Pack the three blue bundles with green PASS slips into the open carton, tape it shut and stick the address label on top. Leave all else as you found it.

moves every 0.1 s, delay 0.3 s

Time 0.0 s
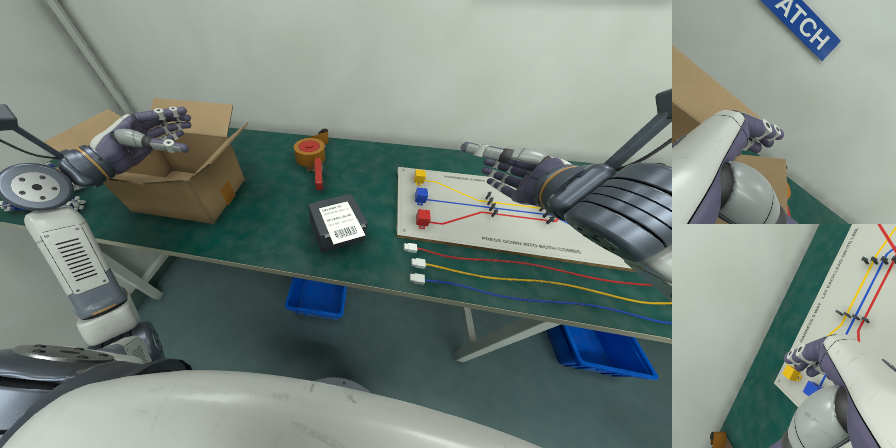C550 R566555334444519581578544544096t515488623i521606624m504606625r487607622l472604602e634575249 L424553352592511537535513407096t515512623i521394624m504394625r487393622l472396602e403619265

hold
R500499500 L500499500
R500496500e500496500 L500496500e500496500
R500491500e500491500 L500491500e500491500
R500487500e500486500 L500487500e500486500
R500483500e500482500 L500483500e500482499
R500479500e500479500 L500479500e500478500
R500474500e500476501 L500474500e499475501
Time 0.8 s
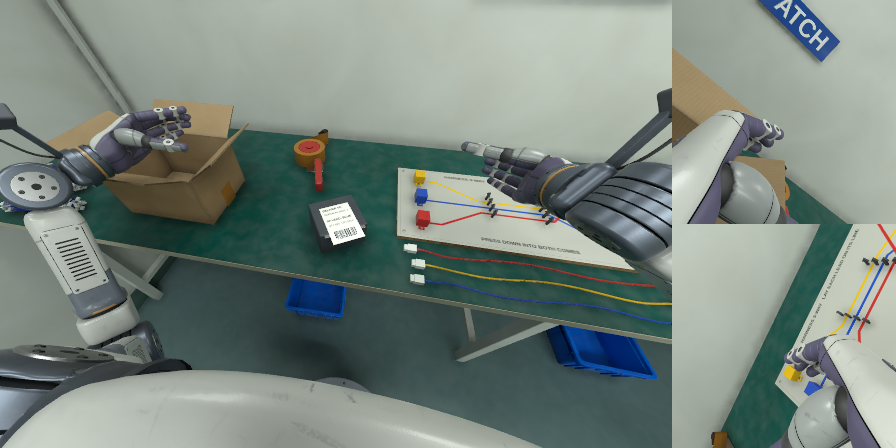C550 R566555334444519581578543544096t515488623i521606624m504606625r487607622l472604602e634574249 L424553352592511537535513407096t515512623i521394624m504394625r487393622l472396602e403619265

R500471500e500474503 L500471500e498474503
R500472500e500475503 L500472500e498474502
R500475500e500476501 L500475500e499476501
R500478500e500478500 L500478500e500478500
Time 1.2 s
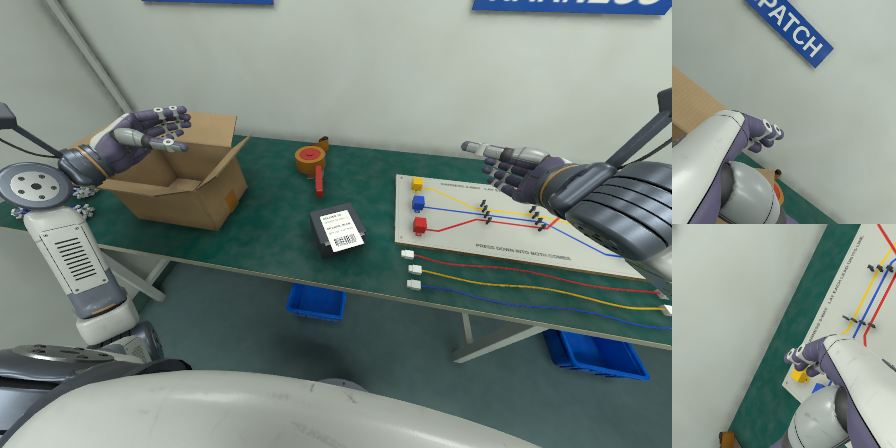C550 R566554334444519581578543544096t515488623i521606624m504606625r487607622l472604602e634574249 L424553352592511537535513407096t515512623i521394624m504394625r487393622l472396602e402618265

R500479500e500478499 L500479500e501479499
R500476500e500477500 L500476500e500477500
R500477500e500477500 L500477500e500477500
R500477500e500477500 L500478500e500478500
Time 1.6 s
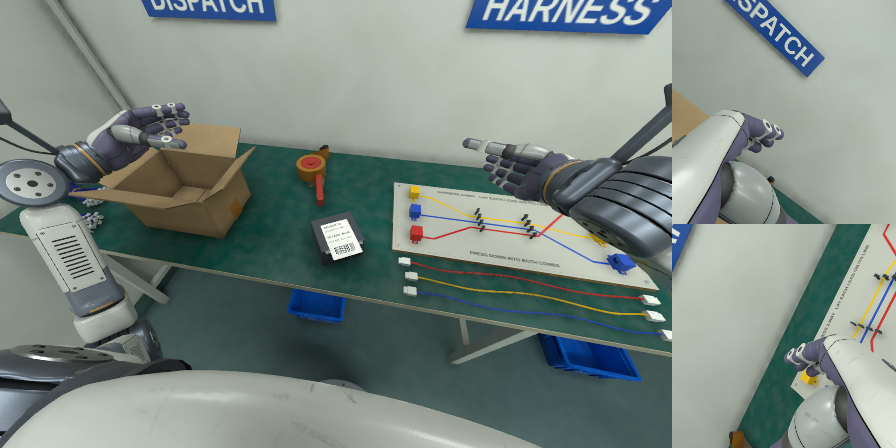C550 R566553334444519581578544544096t515488623i521606624m504606625r487607622l472604602e634573250 L424552352592511537535513407096t515512623i521394624m504394625r487393622l472396602e402617266

R500479500e500478499 L500479500e501479499
R500477500e500477500 L500477500e500477500
R500477500e500477500 L500477500e500477500
R500478500e500478500 L500478500e500478500
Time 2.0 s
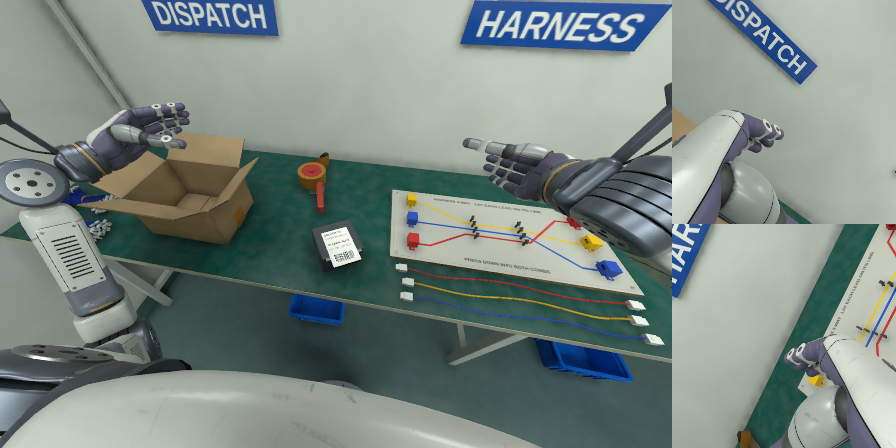C550 R566553335444519581578543544096t515488623i521606624m504606625r487607622l472604602e634573250 L424552352592511537535513407096t515512623i521394624m504394625r487393622l472396602e402617266

R500479500e500478500 L500479500e501478500
R500479500e500478499 L500479500e501478499
R500477500e500477500 L500477500e500477500
R500477500e500477500 L500477500e500477500
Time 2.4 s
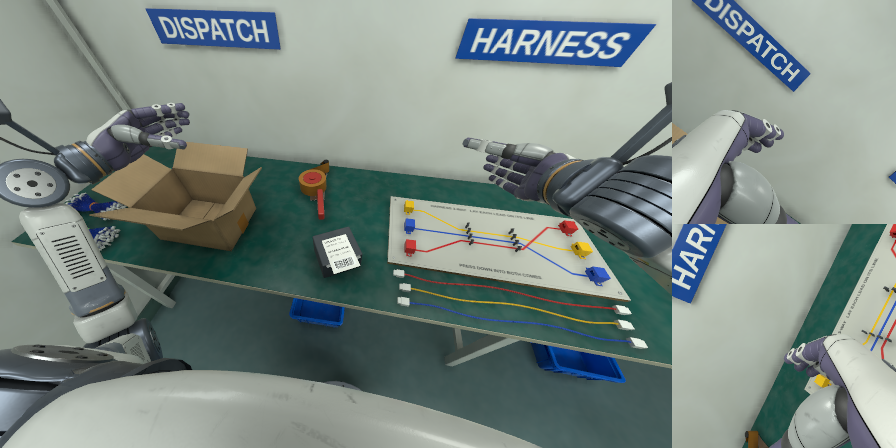C550 R566553335444519581578544544096t515488623i521606624m504606625r487607622l472604602e634573250 L424552352592511537535513407096t515512623i521394624m504394625r487393622l472396602e402617266

R500476500e500477500 L500476500e499477501
R500477500e500478500 L500477500e500477500
R500478500e500478500 L500477500e500477500
R500478500e500477500 L500477500e500477500
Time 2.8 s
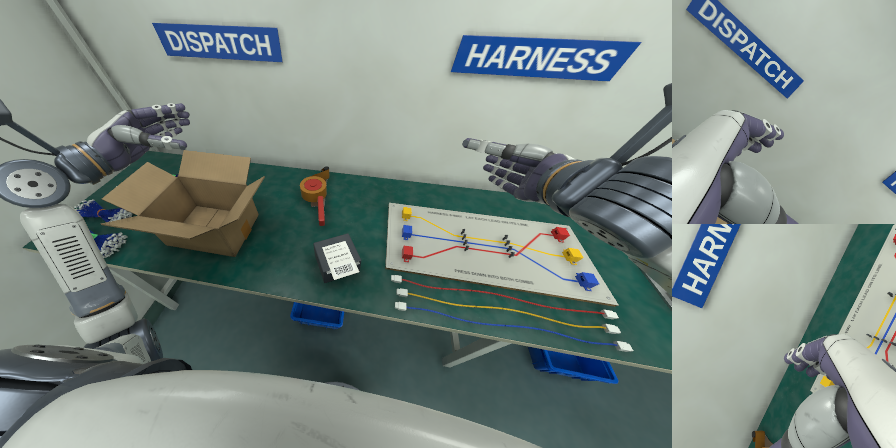C550 R566553335444519581578543544096t515488623i521606624m504606625r487607622l472604602e634573250 L424552352592511537535513407096t515512623i521394624m504394625r487393622l472396602e402617266

R500477500e500477500 L500477500e500477500
R500477500e500477500 L500478500e501477500
R500477500e500477500 L500478500e501477499
R500476500e500476500 L500476500e500476500
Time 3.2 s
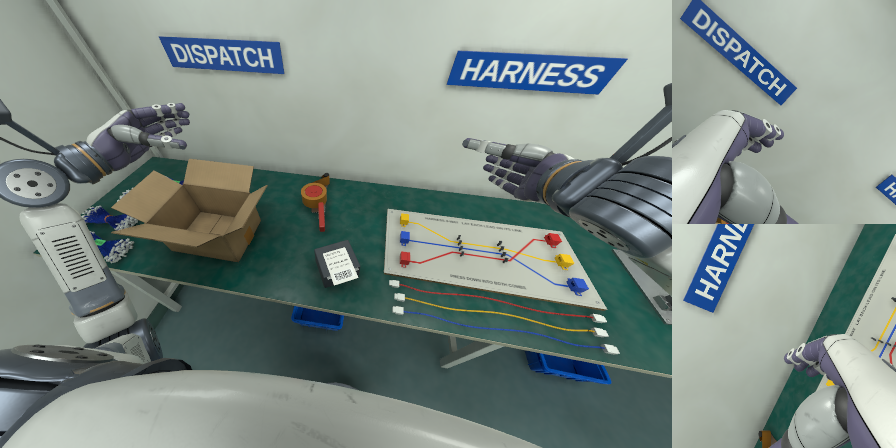C550 R566553335444519581578543544096t515488623i521606624m504606625r487607622l472604602e634573250 L424551352592511537535513407096t515512623i521394624m504394625r487393622l472396602e402617266

R500476500e500476500 L500476500e500476500
R500476500e500476500 L500476500e500476500
R500477500e500476499 L500477500e501477499
R500480500e500477498 L500479500e502478498
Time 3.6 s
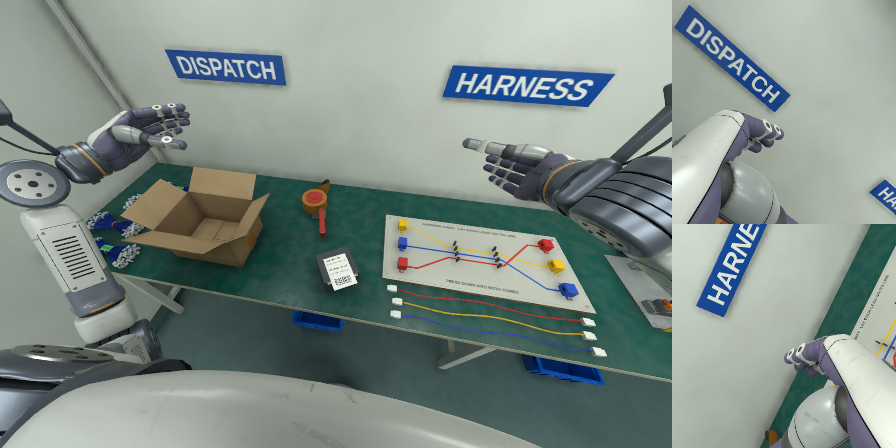C550 R566553335444519581578544544096t515488623i521606624m504606625r487607622l472604602e634573250 L424552352592511537535513407096t515512623i521394624m504394625r487393622l472396602e402617266

R500483500e501479496 L500483500e503480497
R500488500e500485497 L500488500e503486497
R500492500e500491499 L500492500e501491499
R500497500
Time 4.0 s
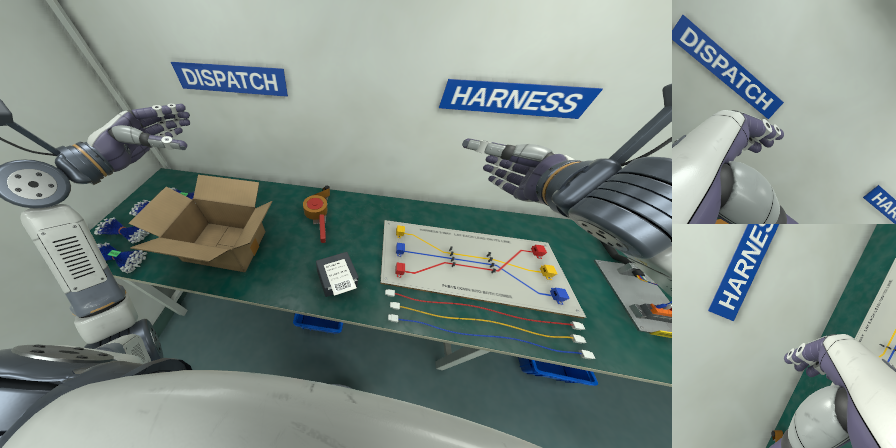C550 R566554335444519581579543544096t515488623i521606624m504606625r487607622l472604602e634574249 L424552352592511537535513407096t515512623i521394624m504394625r487393622l472396602e403618265

hold
hold
hold
hold
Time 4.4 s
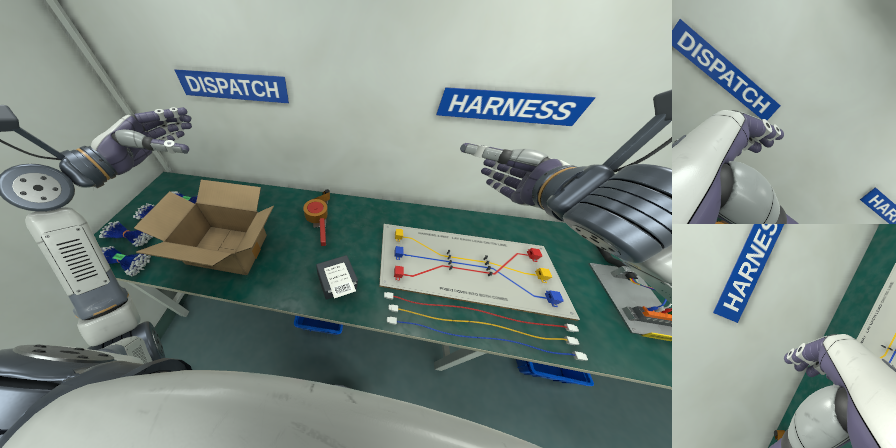C550 R566555335444519581578544544096t515488623i521606624m504606625r487607622l472604602e634575249 L424554352592511537535513407096t515512623i521394624m504394625r487393622l472396602e403620265

B500502499
B500508498
B500517496
B500525494
B500533492
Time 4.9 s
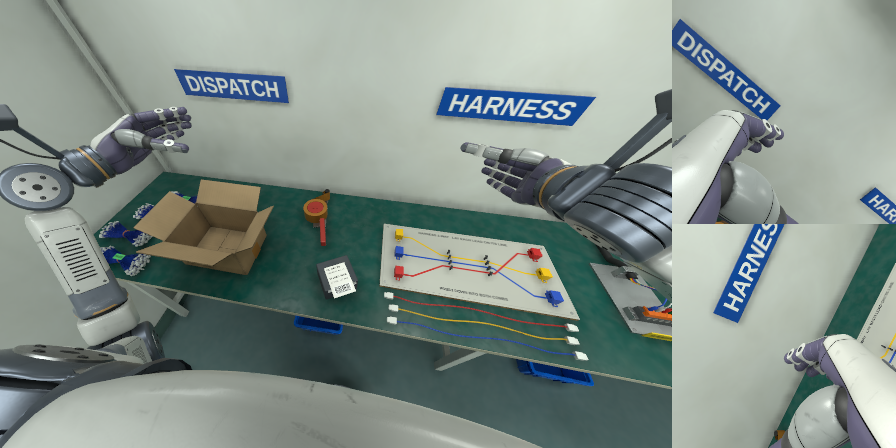C550 R566555335444519581578544544096t515488623i521606624m504606625r487607622l472604602e633575249 L424553352592511537535513407096t515512623i521394624m504394625r487393622l472396602e402619265

B499540490
B499546489
B499552487
B498559485
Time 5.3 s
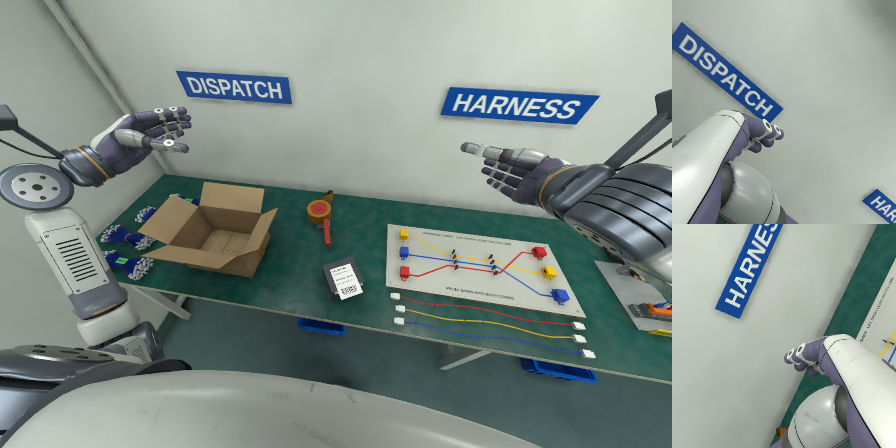C550 R566555335444519581578544544096t515488623i521606624m504606625r487607622l472604602e632575248 L424553352592511537535513407096t515512623i521394624m504394625r487393622l472396602e401619265

B497563484
B496567483
B495570483
B494573482
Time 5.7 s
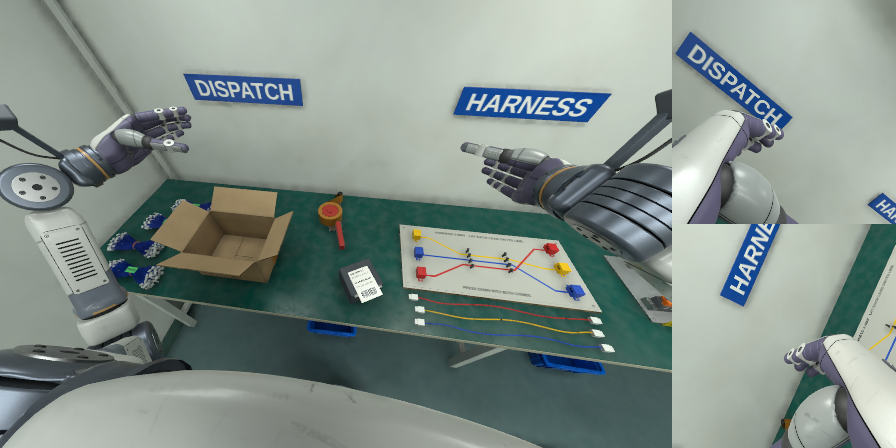C550 R566555335444519581578544544096t515488623i521606624m504606625r487607622l472604602e630575248 L424553352592511537535513407096t515512623i521394624m504394625r487393622l472396602e399619266

L500500500 B493574482
B493574481
B492574482
B490572482
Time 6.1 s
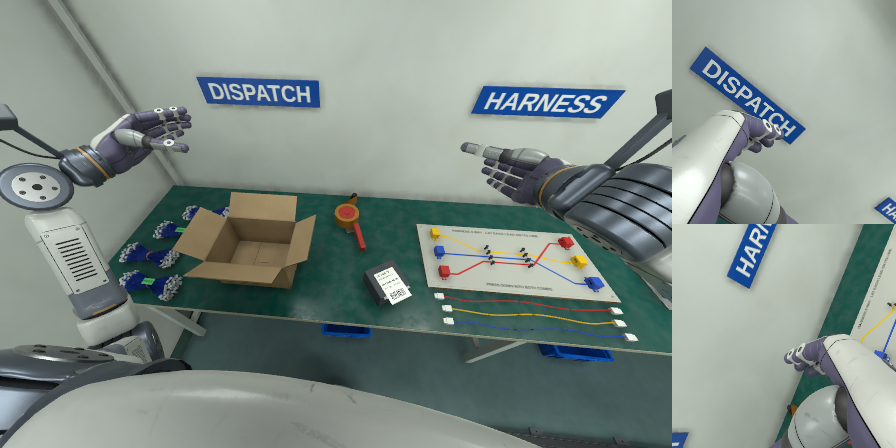C550 R566555335444519581578544544096t515488623i521606624m504606625r487607622l472604602e630575248 L424553352592511537535513407096t515512623i521394624m504394625r487393622l472396602e399619266

B489570482
B489568483
B489563484
B489558485
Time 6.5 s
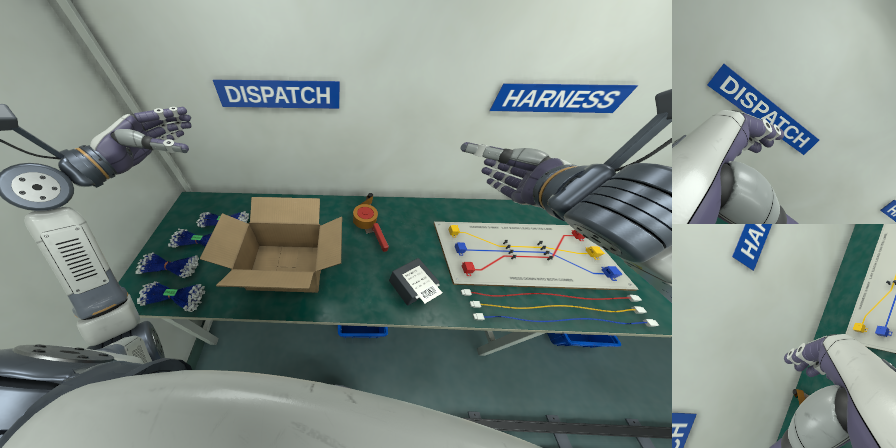C550 R566555334444519581579543544096t515488623i521606624m504606625r487607622l472604602e631575247 L424554352592511536535513407096t515512623i521394624m504394625r487393622l472396602e400619265

B490553486
B491547488
B491541490
B492534492
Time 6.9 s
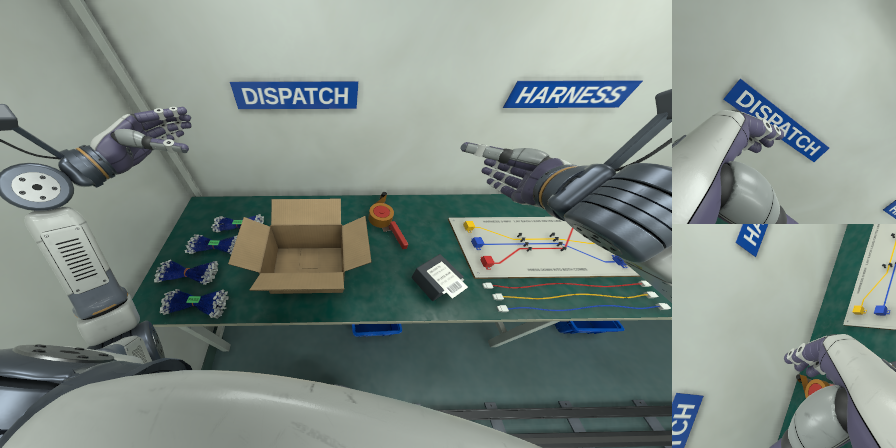C550 R566555334444519581579543544096t515488623i521606624m504606625r487607622l472604602e632575248 L424554352592511536535513407096t515512623i521394624m504394625r487393622l472396602e401619265

B494526494
B495518495
B497510497
hold
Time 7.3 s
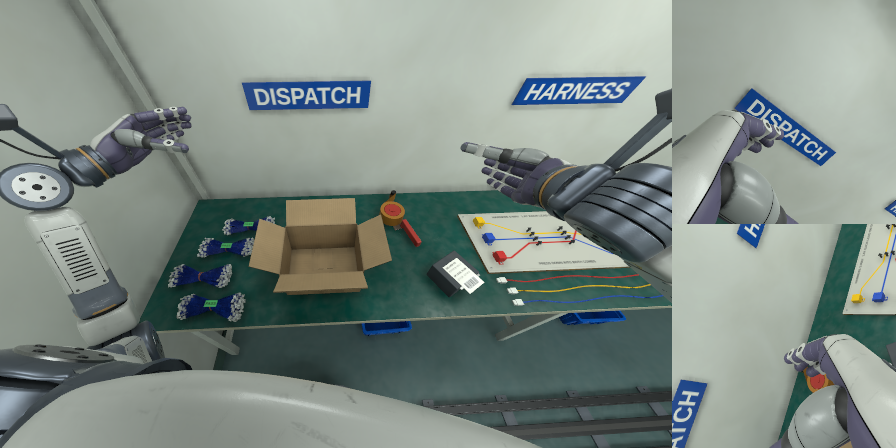C550 R566555335444519581579543544096t515488623i521606624m504606625r487607622l472604602e634575249 L424554352593511536535513407096t515512623i521394624m504394625r487393622l472396602e403619265

hold
hold
hold
hold
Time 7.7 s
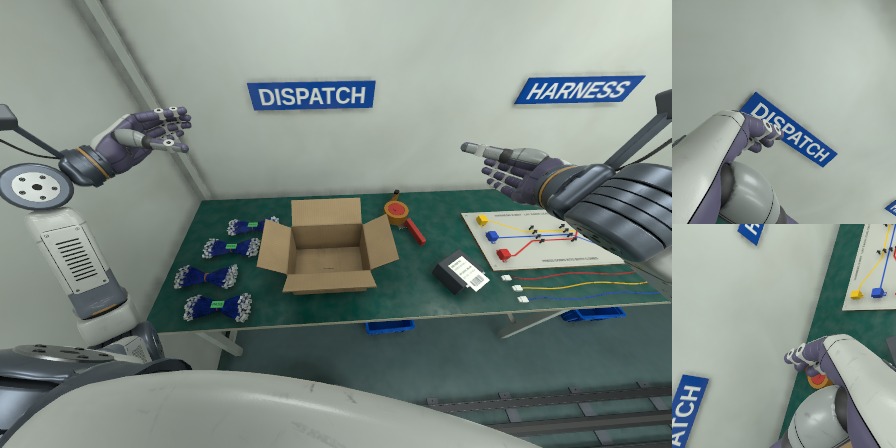C550 R566555335444519581579543544096t515488623i521606624m504606625r487607622l472604602e635575249 L424553352592511536535513407096t515512623i521394624m504394625r487393622l472396602e404619265

hold
R500503500 L500503500
R501509500e500509500 L501509500e500509500
R501517500e500518501 L501517500e500518501
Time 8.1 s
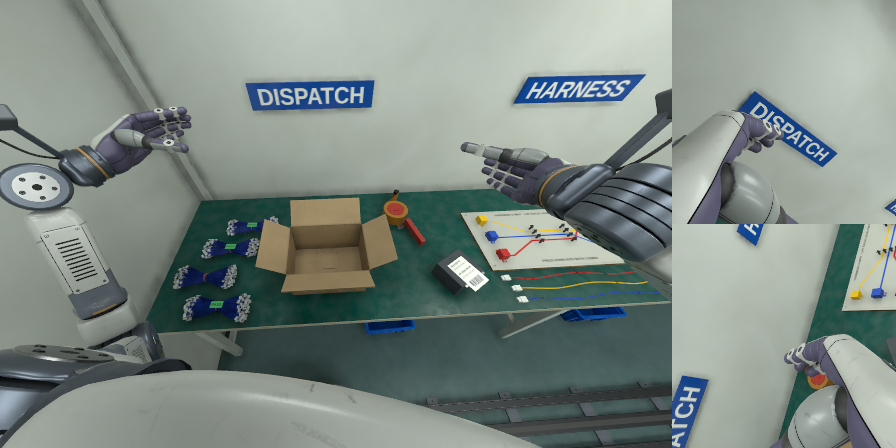C550 R566555335444519581578543544096t515488623i521606624m504606625r487607622l472604602e634575249 L424553352592511537535513407096t515512623i521394624m504394625r487393622l472396602e403619265

R500525500e500525501 L500525500e500525500
R499529501e500526498 L499529501e502527498
R499529501e500526497 L499529501e502526497
R500526500e500524498 L500526500e501524498
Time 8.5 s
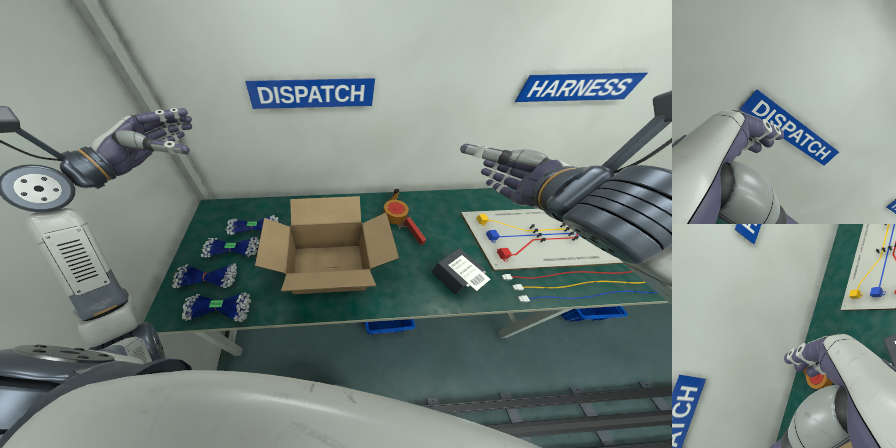C550 R566555334444519581578544544096t515488623i521606624m504606625r487607622l472604602e634577249 L424554352592511537535513407096t515512623i521394624m504394625r487393622l472396602e403621265

R501522499e500523499 L501522499e500523500
R501522499e500523500 L501522499e500523501
R500522500e500523500 L500522500e500523501
R500523501e500523501 L499523501e499522500
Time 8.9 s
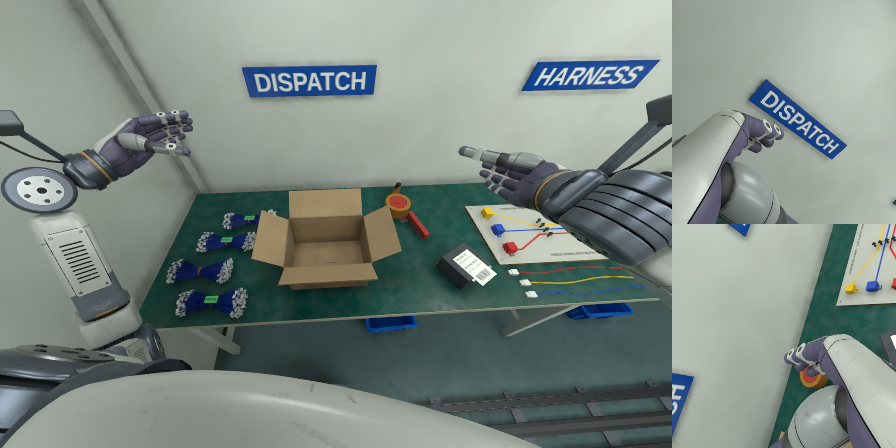C550 R566557335444519581578543544096t515488623i521606624m504606625r487607622l472604602e634577248 L424555352592511537535513407096t515512623i521394624m504394625r487393622l472396602e404622264

R500523500e500522501 L499522501e499522500
R500522500e500522501 L500521500e499522501
R500518500e500521503 L501517499e498521503
R500511500e499515504 L501511500e497514503
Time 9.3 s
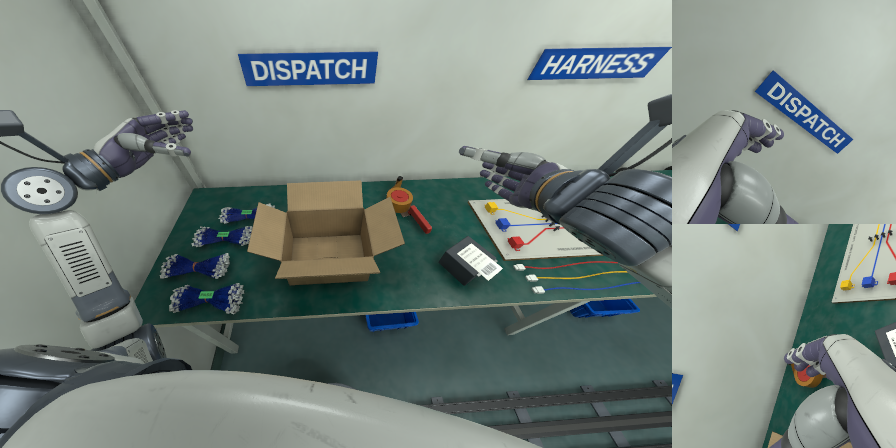C550 R566557335444519581578543544096t515488623i521606624m504606625r487607622l472604602e634577248 L424555352592511537535513407096t515512623i521394624m504394625r487393622l472396602e404621264

Le498506502
hold
hold
hold
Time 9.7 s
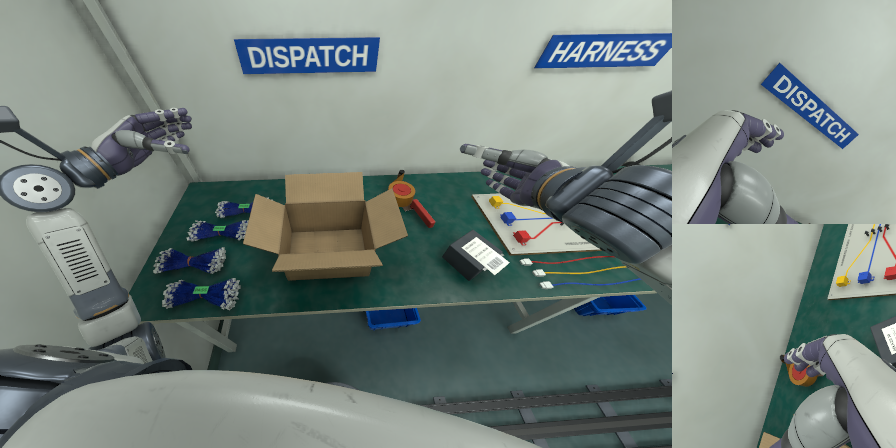C550 R566555334444519581579544544096t515488623i521606624m504606625r487607622l472604602e634575249 L424553352592511537535513407096t515512623i521394624m504394625r487393622l472396602e403619265

hold
R502513503498496508500 L503503504495501504500t500495501i500505501m500506500r500506500l500504502
R505527506495492517500 L506505509488501509500t500489501i500512501m500512500r500512500l500509505
R509541508493488527500 L509510518482501515500t500487501i500514501m500512500r500512500
